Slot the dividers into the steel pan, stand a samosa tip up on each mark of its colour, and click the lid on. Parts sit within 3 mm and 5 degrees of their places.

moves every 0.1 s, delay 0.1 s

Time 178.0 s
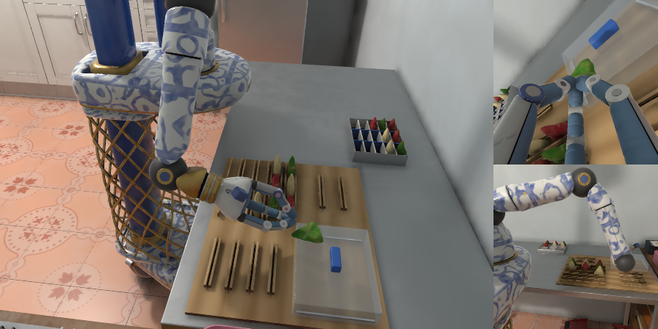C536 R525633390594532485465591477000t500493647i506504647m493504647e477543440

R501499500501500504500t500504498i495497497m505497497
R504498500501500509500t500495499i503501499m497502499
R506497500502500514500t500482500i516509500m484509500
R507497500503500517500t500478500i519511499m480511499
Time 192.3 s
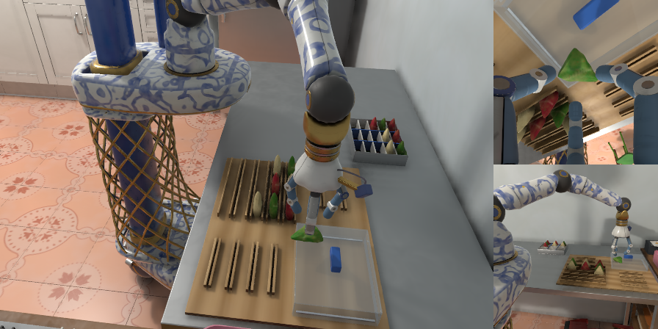C536 R535632388500600500404500472051t500466647i529517647m471517647e521541463

R500519499500501499500e503513497
R500518500
R500514500500500500500
R500507500
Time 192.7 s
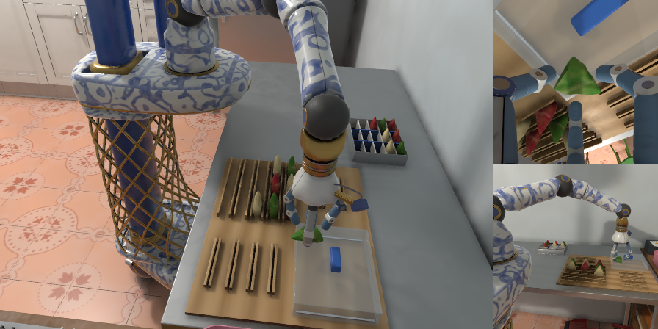C536 R535639387501600500404501473051t500466647i529517647m471517647e522546462

hold
hold
Rt500505500i496497500m505498500
hold
Rt500505500i496497500m505498500
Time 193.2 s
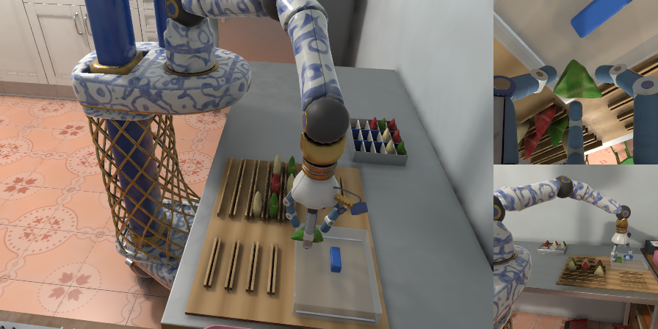C536 R535640387501600500404501473048t500469647i528516647m472516647e522547462

Rt500501500i499499500m501499500
Rt500504499i495497498m505497498
Rt500501500i498499500m501499500
R499500500500503500500t500503499i496498499m503498499
R497500500500508500500t500503499i496498499m504498499
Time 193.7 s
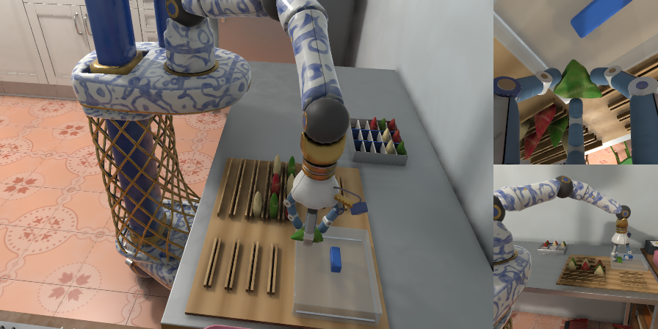C536 R535640387501600500404501473037t500473646i523513646m477513646e522547462

R495500501500513500500t500500501i500501501m499500501
R494500502500517500500t500499501i501501501
R494500502500519500500i502501501
R493500501500520500500
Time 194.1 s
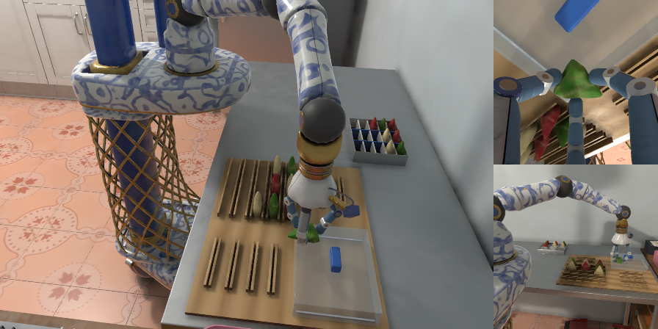C536 R533640388500600500401500490037t500473647i523513646m477513647e523547462

R493499501500519500500
R494499501500516500500
R497500501500510500500t500495500i504503500m496503500
R499500501500504500500t500494500i505503500m495503500
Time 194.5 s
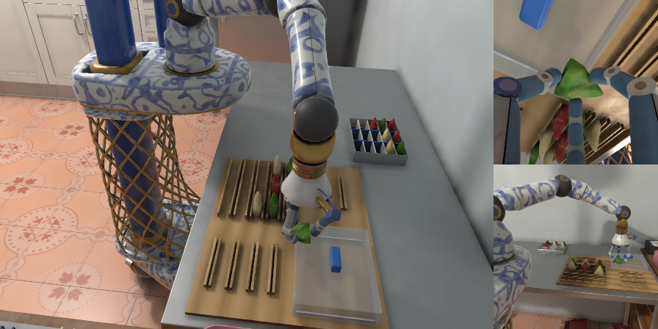C536 R530640388500600500401500517038t500473647i524513647m477513647e523546463

hold
hold
hold
hold
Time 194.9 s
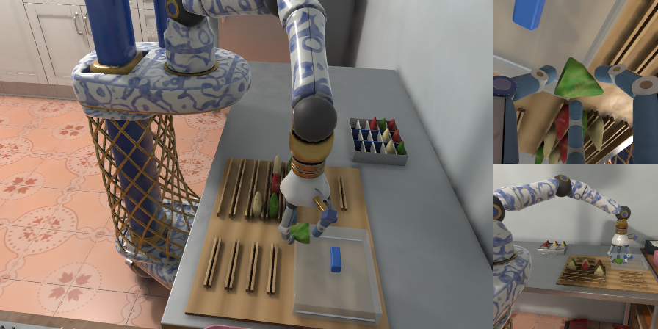C536 R530640388500600500402500520049t500467647i528516647m472516647e523546463

R500496500
R500488500
R498483500499500496500
R494484501498500490500
R490488501498500485500
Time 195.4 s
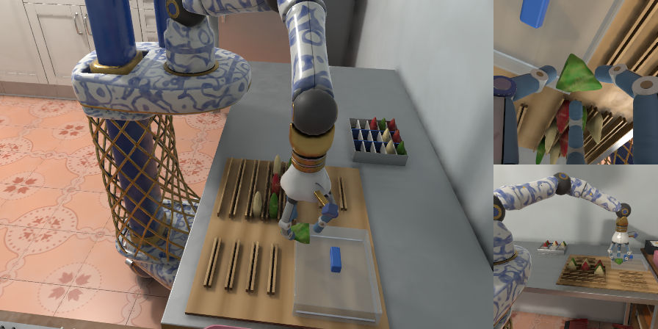C536 R530636388502600499402503520050t500467647i529516647m472516647e523542464

R488493500498499482500
R488498500497499481500t500506500i495497500m505497500
R489500501497499482500e476484489
R489501502497499482500m505497500
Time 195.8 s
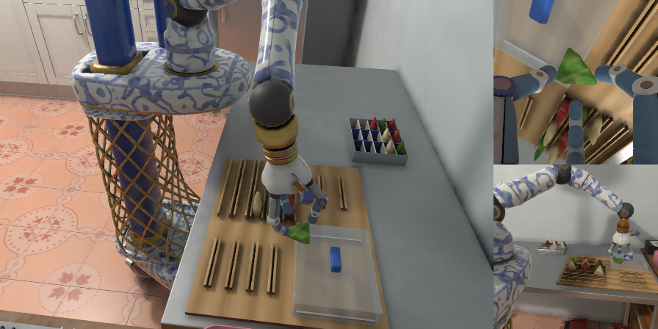C536 R526633389527596495405527518048t500468647i528516647m472516647e514531462

R489502501498499482500t500505500i495497500m505497500
R489501500498499482500t500503499i496498499m504498499
R489501501497499482500t500505499i494497498m506497498
R489501501497499481500t500501499i499499499m502499499
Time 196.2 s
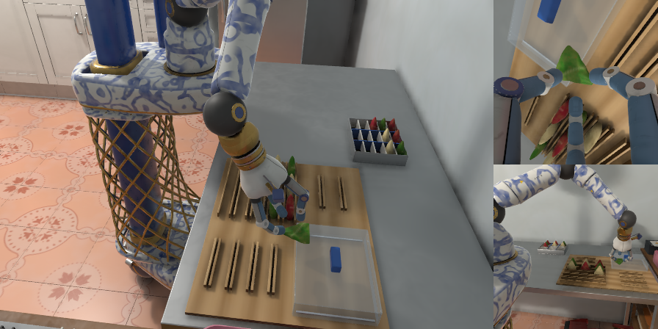C536 R523634389550586492415551516034t500475647i522513647m478512647e503528456

R489502501497499481500t500500501i500500501m499500500
R489503501497499482500t500499501m498501501
R489502502497499482500
R490502502497499481500
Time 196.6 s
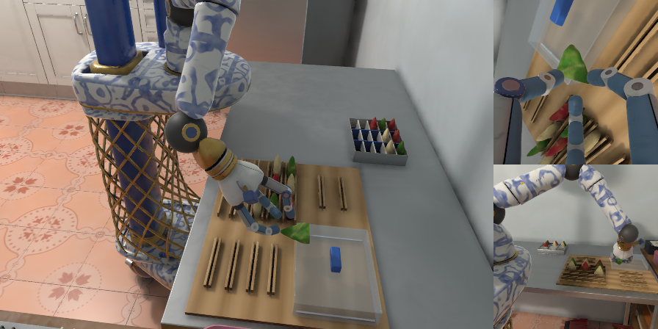C536 R519634390571569489432572512031t500476647i521512647m480512646e491530449

R490502501497499481500
R490503501498498482500
R490504501498498482500
R491505501497499481500e477532487
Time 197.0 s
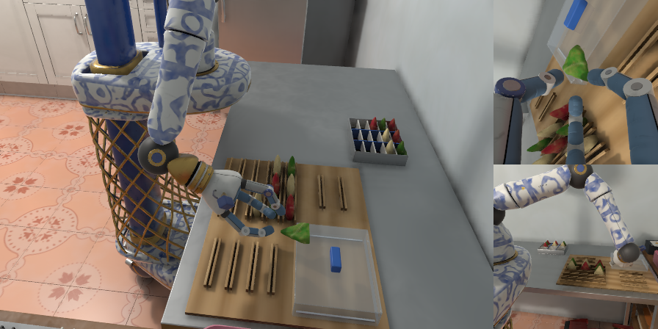C536 R516634390587548488453588507032t500476647i521512647m479512647e479538442

R493507501497499481500
R498511501498499484500
R503516500498500488500
R508517500499500493500
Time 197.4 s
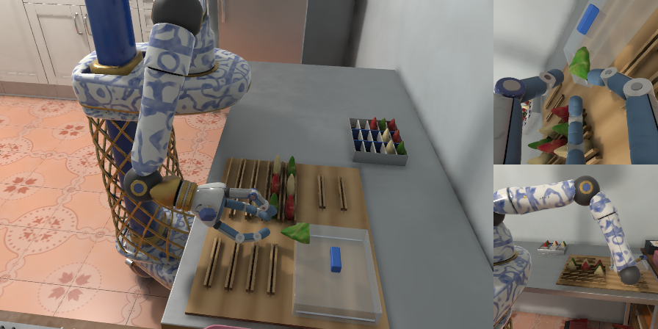C536 R513636390596524488477597503032t500476647i521512647m479512647e470552437

R509515499
R507511499
hold
hold
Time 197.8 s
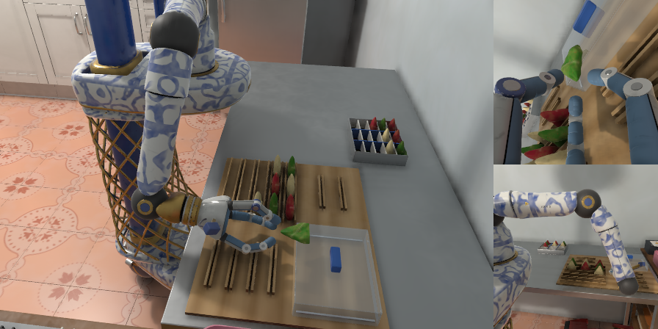C536 R516642390598517488483599502032t500476647i521512647m479512647e468561436

hold
R505501499501500500500
R510501498503499500500
R514501497503499500500
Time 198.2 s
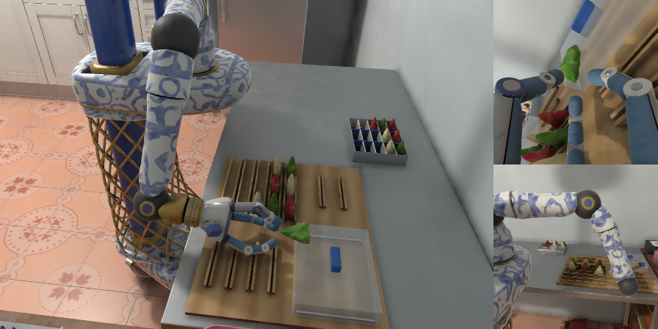C536 R518643390598517488483598503032t500476647i521512647m479512647e469561436

R515500497502499500500
R514500498
R511499499
R506499500
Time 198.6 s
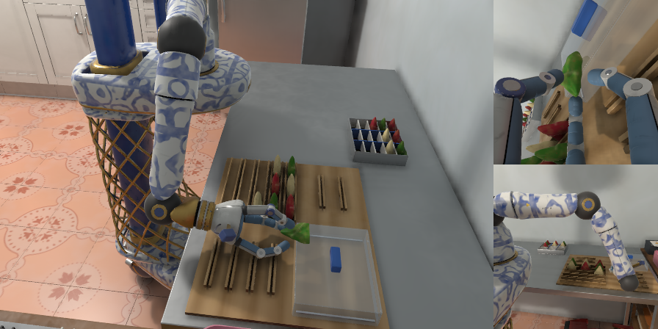C536 R524643389598518490483598506032t500476647i521512647m479512647e471562436

R502499500
hold
Rt500504500i497498500m502499500
R500500500t500506500i495497500m504497500
hold
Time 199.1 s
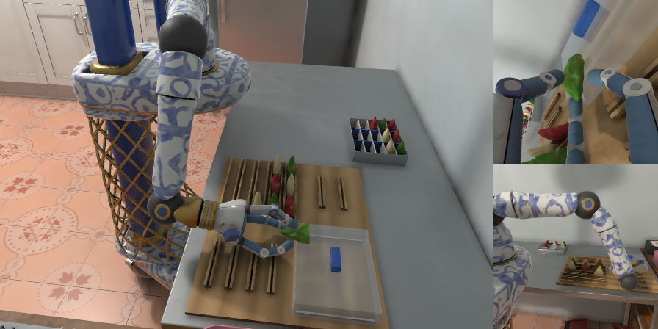C536 R525643388598518490483598505030t500478647i520511647m480512647e472562436

Rt500502499i498499499m502499499
Rt500505498i494497497m506497498
Rt500501500i499500500m502499500
hold
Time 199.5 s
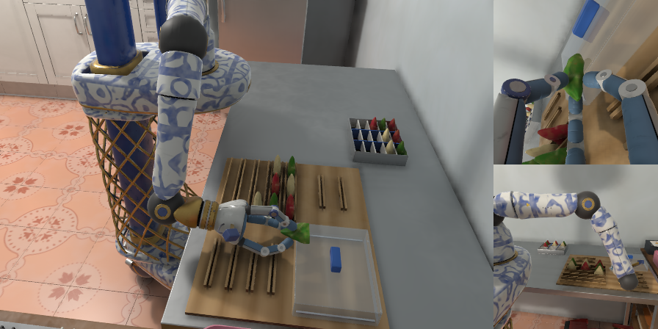C536 R525643388598518490483598505018t500483646i515509646m484509646e472562436

Ri501500501
Rt500503499i496497498m504498498
Rt500499500i501500500m500501500
Rt500499500i501500500m499500500
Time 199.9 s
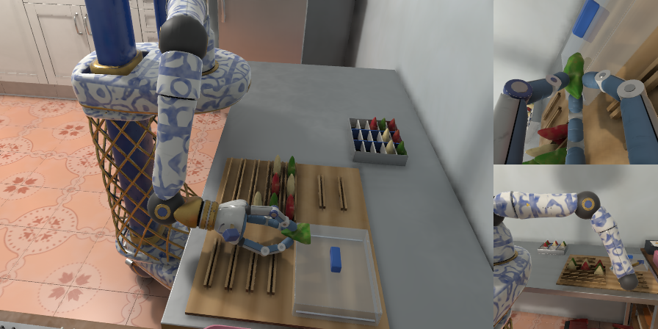C536 R525643388598518490483598505017t500484646i514508646m486508646e472562436

R501497500501500504500i502501501m498501501
R502494499502500509500
R503491499502499514500
R504489499502499517500
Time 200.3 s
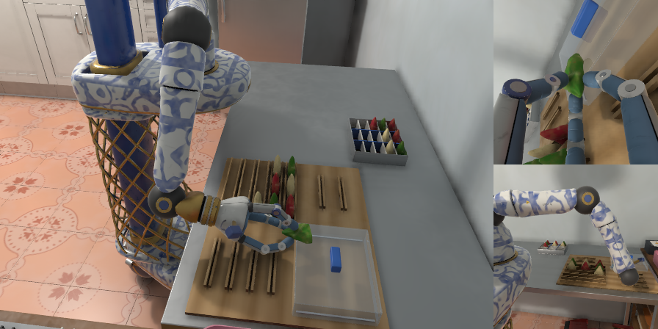C536 R525642388596526490475596507020t500482647i516509647m484509647e474558437

R505489499502499518500
R506489499502499519500
R507490499502499519500e529471516
R508490499502500519500
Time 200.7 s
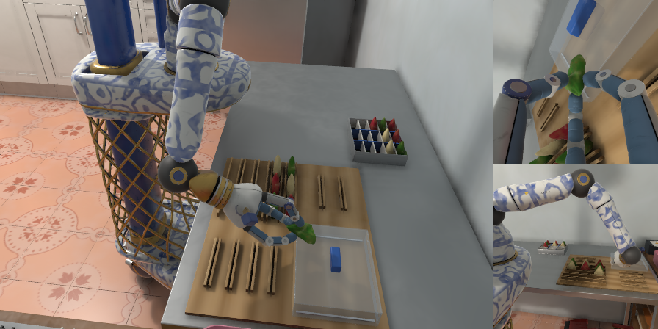C536 R527638388586550493450586509020t500482647i516509647m484509647e483544441

R509492499502500519500
R508493499502499519500
R508493499502499519500
R508494499502499519500
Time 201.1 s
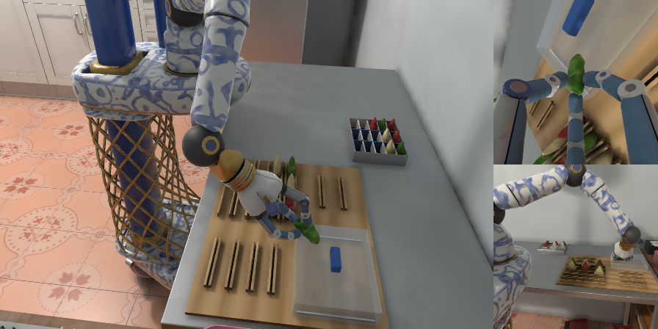C536 R530636388569572496429569511020t500482647i516509647m484509647e494535448

R509495499502499519500
R509496499502499518500
R509497499501499518500
R509497500501499519500
